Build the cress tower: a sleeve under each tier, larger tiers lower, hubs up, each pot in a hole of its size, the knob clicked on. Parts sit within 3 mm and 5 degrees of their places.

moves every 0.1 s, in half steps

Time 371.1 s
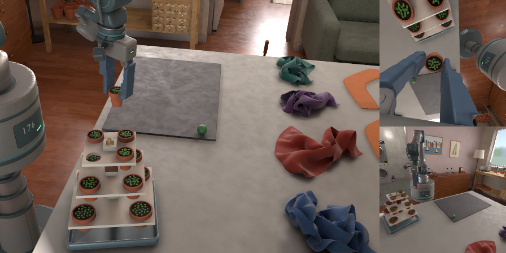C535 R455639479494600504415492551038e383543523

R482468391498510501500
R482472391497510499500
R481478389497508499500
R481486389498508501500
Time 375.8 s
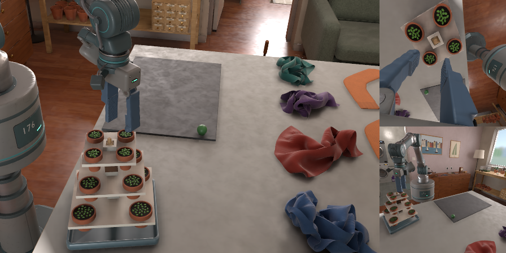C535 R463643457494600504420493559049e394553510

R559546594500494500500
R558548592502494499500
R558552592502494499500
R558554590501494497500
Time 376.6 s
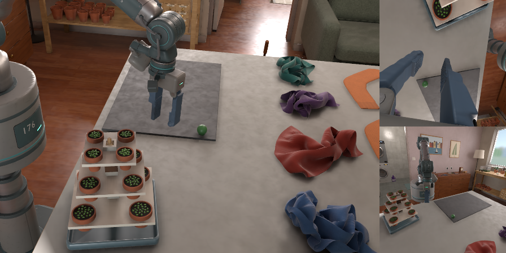C535 R485664490493600503415493553043e411561522

R557556588501496497500
R557556588501494497500
R556556586501494497500
R556558586
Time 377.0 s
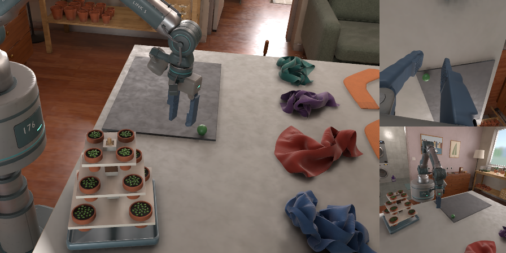C535 R497676508493600503413493549043e421569528

R556558586499496498500
R556556586499494498500
R556554586
R549548576502496499500
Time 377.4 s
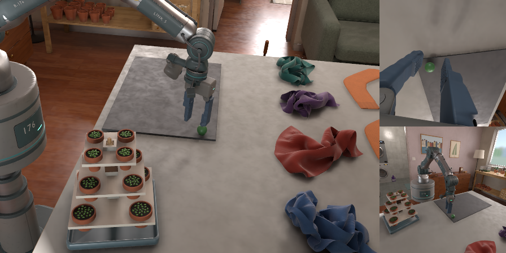C535 R510689528493600502412493546043e431580536

R539538559
R523522535
R509508515
hold
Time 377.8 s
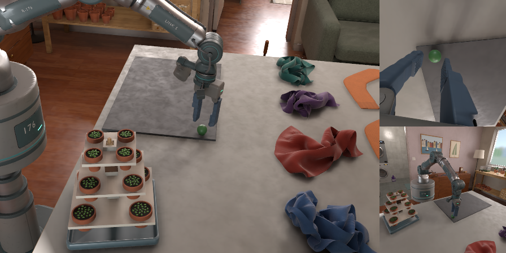C535 R516695537493600503411492545043e435588541

hold
R497496499
hold
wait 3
R496496495
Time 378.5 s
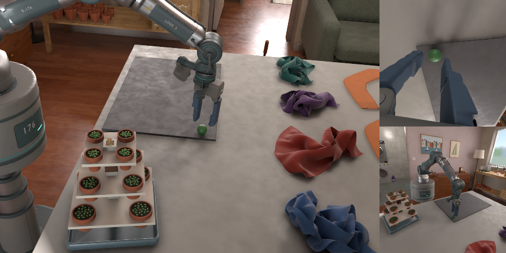C535 R516695537493600503411493545043e435587541

hold
hold
R497498499
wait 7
R497512499
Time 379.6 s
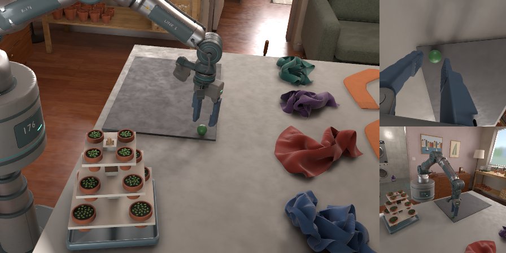C535 R516695536493600503411493545043e435587540

R496528497
R496538497
R498534496
R497528499
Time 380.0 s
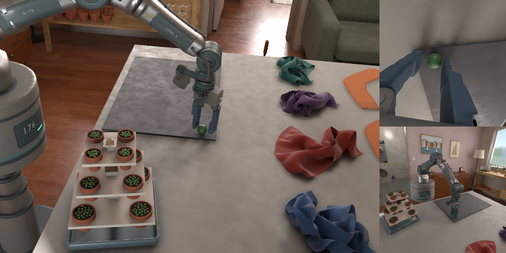C535 R516702536493600503411493545043e437591540

R497518499
R499508498
hold
hold
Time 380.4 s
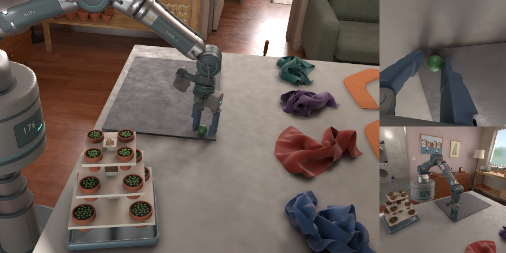C535 R516704536493600503411493545043e438593540

hold
R497496499499498498477
hold
hold
R499498498
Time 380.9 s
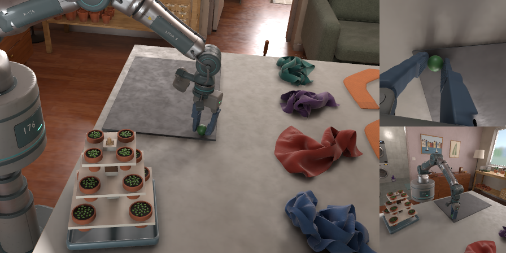C535 R516704536494600503411493545032e437592540

hold
hold
hold
hold
R493476494
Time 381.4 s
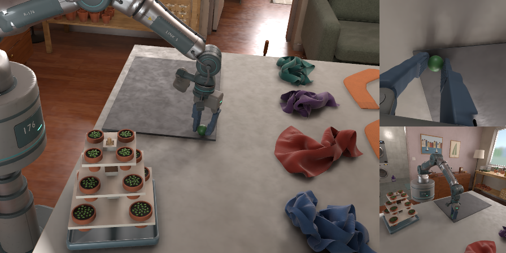C535 R516704536494600503411493545031e438593540

R486454484500502500500
R473432462502504499500
R459426440
R450422422501504502500
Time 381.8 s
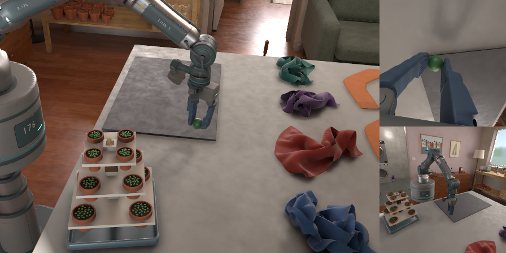C535 R511692527495600504412494546031e432583536

R447426419499506503500
R444428418499506503500
R443430416501506502500
R442430414500506500500
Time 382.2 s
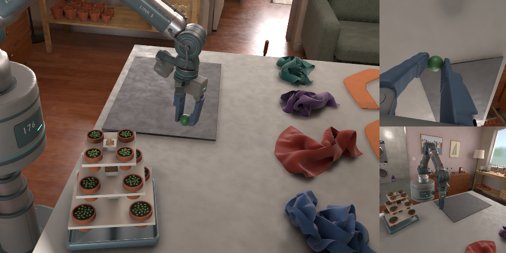C535 R500678510494600504414493550031e423571529

R443432416498506501500
R443432416498506501500
R443434416499506503500
R444434414501506502500
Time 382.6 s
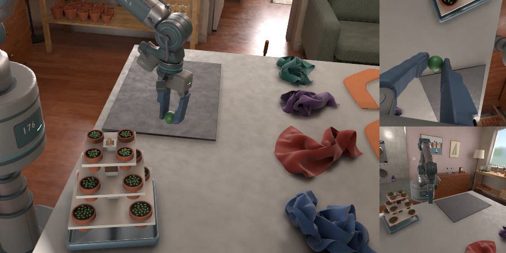C535 R489665493494600504416493554031e413562522

R443436416499506503500
R443436416498506501500
R443436416498506501500
R442438414500506500500
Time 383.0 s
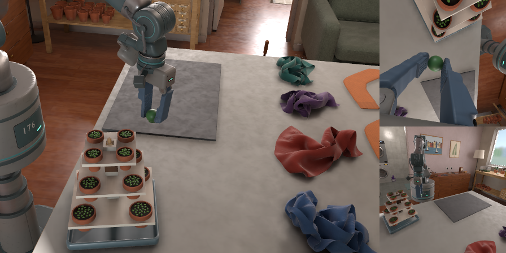C535 R478652476495600504418493557031e404557516

R442440414500506500500
R441442413498506501500
R440442413499506503500
R440448413
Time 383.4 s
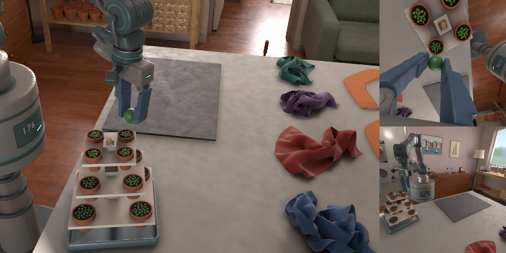C535 R468642460495600505420493560031e396554510

R443456416498504501500
R451472428498504501500
R462486447
R478496473
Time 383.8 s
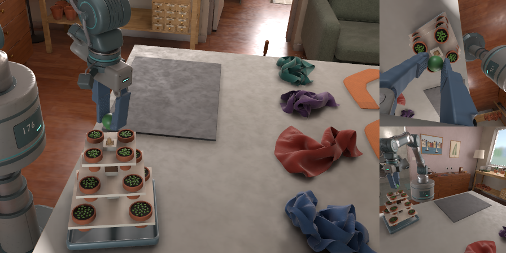C535 R458637444494600505422493562031e392555504

hold
hold
hold
hold
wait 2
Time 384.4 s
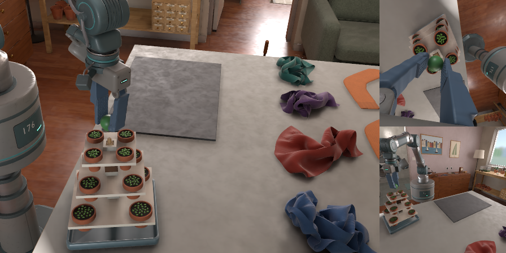C535 R458637444494600504422493562031e392555504

R501498506
hold
hold
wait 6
R497512504
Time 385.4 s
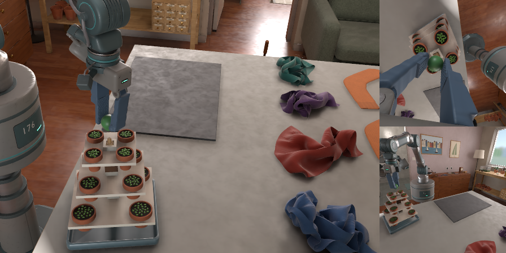C535 R458637444494600504422493562031e392555504

R497528504
R498534505
R498526505
R497518504
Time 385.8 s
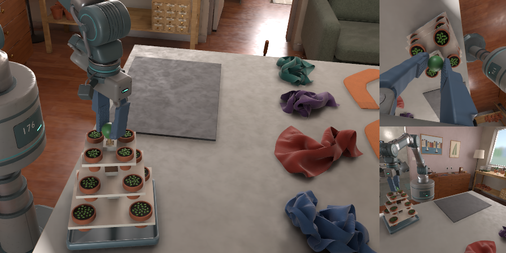C535 R458643444494600504422493562031e393556503

R497514504
R499512503
R499510503
hold
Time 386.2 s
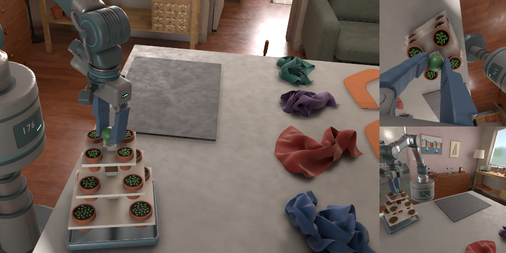C535 R458645444494600504422493562031e394556503

hold
hold
R499502503
R498508501
